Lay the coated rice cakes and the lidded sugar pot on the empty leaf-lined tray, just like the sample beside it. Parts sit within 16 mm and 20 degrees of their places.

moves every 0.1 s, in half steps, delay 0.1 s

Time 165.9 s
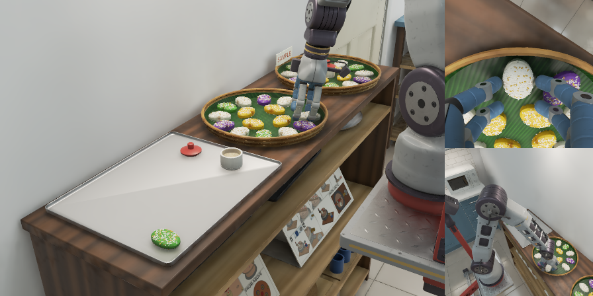C528 R546631542484599501494500400042t518471647i518529647m482529646r482471646e580490495

R472444454499506496500
R457454429498510494500
R450472413499512493500
R443488405498512491500
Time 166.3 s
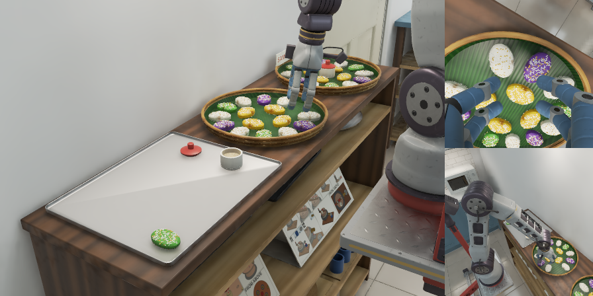C528 R541620534487599501490500400045t518470647i518531647m482531646r482470646e583486481

R441494402497512492500
R439498403497512492500
R441500402498514494500
R441502402497514492500
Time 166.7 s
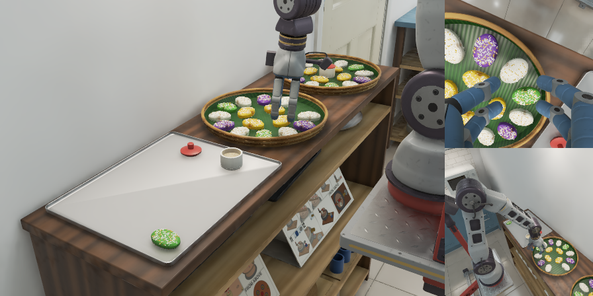C528 R530618514493600502482501402045t518470647i518531647m482531646r482470646e581484472

R441500402495514494500
R441500402495512494500
R442500403495512494500
R442502403495512494500
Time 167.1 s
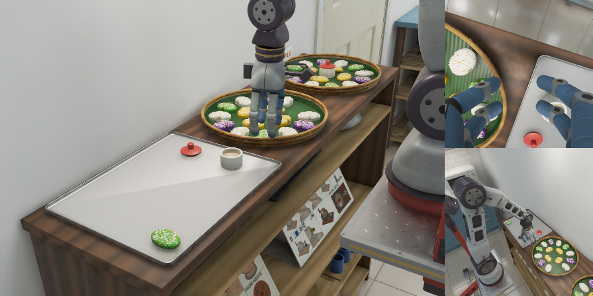C528 R519618494498600501473501404045t518470647i518531647m482531646r482470646e577484467

R441502402495514494500
R441500402494514492500
R439500403494514492500
R439500403494514492500
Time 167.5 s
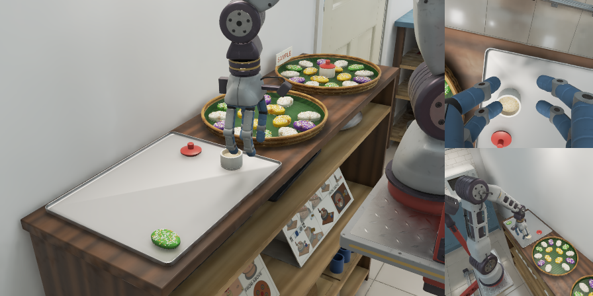C528 R508618473504600499464501407045t518470647i518531647m482531646r482470646e569486463

R439502403495512494500
R442500403495512494500
R442500403494512495500
R442500403492514493500
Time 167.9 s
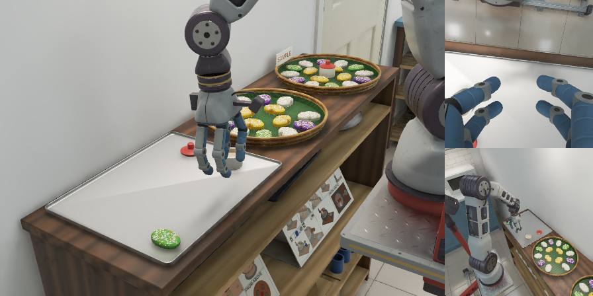C528 R496618453509600497456501410045t518470647i518531647m482531646r482470646e558489457

R442502403494514492500
R441506404494512492500
R442510406494512495500
R449520415494512495500
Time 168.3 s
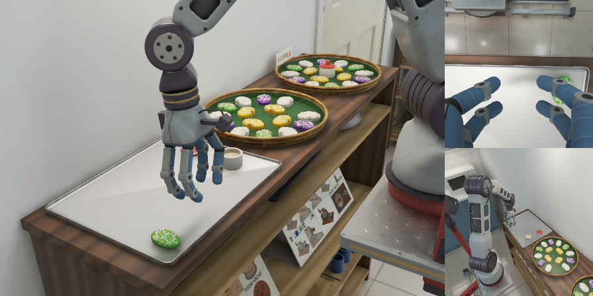C528 R485619433514599492448501415045t518470647i518531647m482531646r482470646e547495450

R460530430496510495500
R472538454496508495500
R484536477496506498500
R494522492
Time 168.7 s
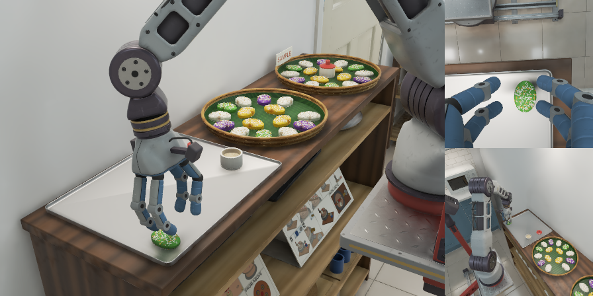C528 R477624418517598489442501418045t518470647i518531647m482531646r482470646e537502443

hold
R500500500
hold
R500502500
R500508500500504500500
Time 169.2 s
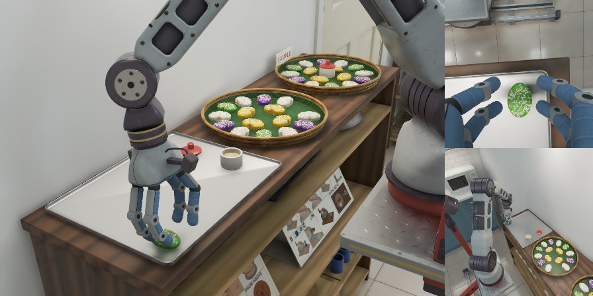C528 R476627417517598487441500419045t518470647i518531647m482531646r482470646e535504443

R499516498500508500500
R497522500
R499520498
R500516500
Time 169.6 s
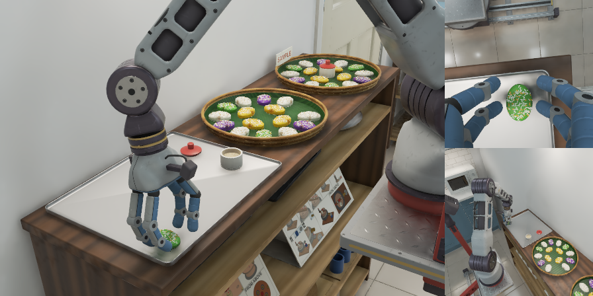C528 R475631417517598487438500421045t518470647i518531647m482531646r482470646e533505443

R500512500
hold
R500502500
hold
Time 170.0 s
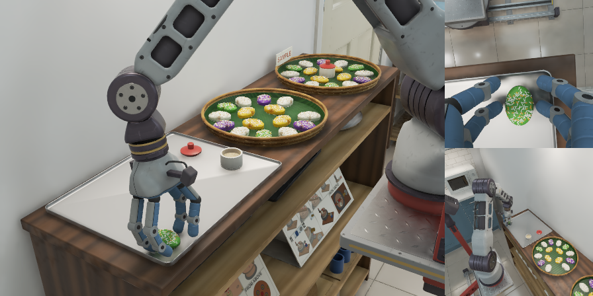C528 R476633417517598487438500421045t518470647i518531647m482531646r482470646e532506442

hold
Rt500503500i500496500m500497500r500503500
Rt500505500i500495500m500496500r500504500
Rt500505500i500495500m500496500r500504500
Rt500505500i500495500m500496500r500504500
Rm500496500r500504500
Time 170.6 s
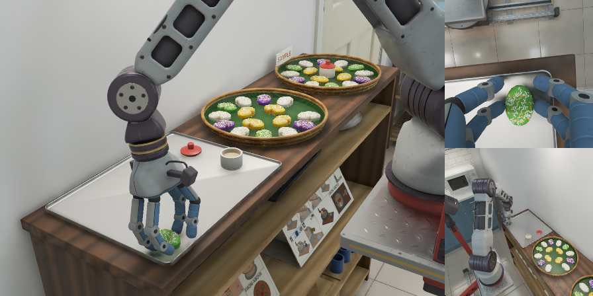C528 R476633417517598487438500421035t518475647i518526647m482527646r482473646e532506442

Rt500501500m500499500r500501500
Rt500501500i500498500m500498500r500501500
Ri500499500m500498500r500502500
R500494500i500498500m500499500r500501500
R500484500i500501500m500498500r500502500
R500472500i500501500r500502500
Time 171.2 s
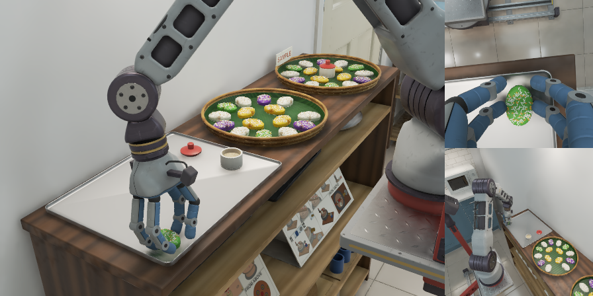C528 R476632417517598487438500421029t518478647i518522647m482525646r482475646e532506442

R500460500t500499500m500497500r500503500
R500456500
R500460500m500497500
R502472499
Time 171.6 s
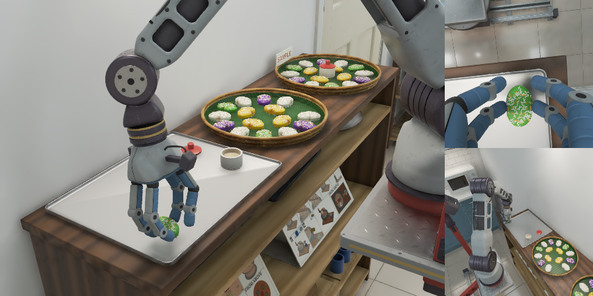C528 R475625417516598487438500421030t518477647i518523647m482524647r482476647e536503443

hold
R500496500r500503500
hold
hold
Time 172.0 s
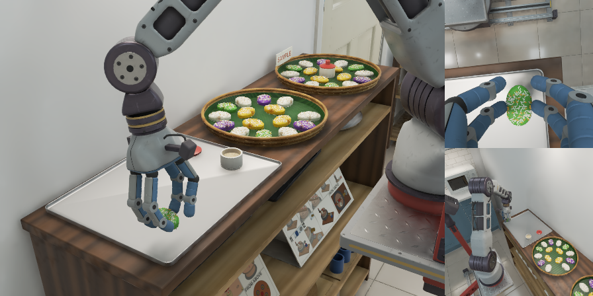C528 R476621417517598487438500421031t518477647i518523647m482523647r482476647e538501444

R507494515500510500500
R517486532500520500500m500497499
R530484558500532500500r500502499
R539490576500538500500
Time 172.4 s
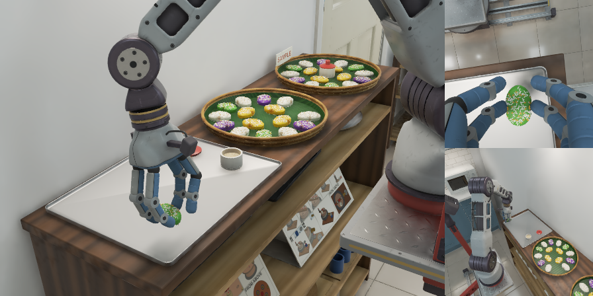C528 R477620420516598486433500426031t518477647i518523647m482523647r482477647e540500446

R548494594500540500500
R553498601500540500500
R554500602500542500500
R554500602500542500500r500502499
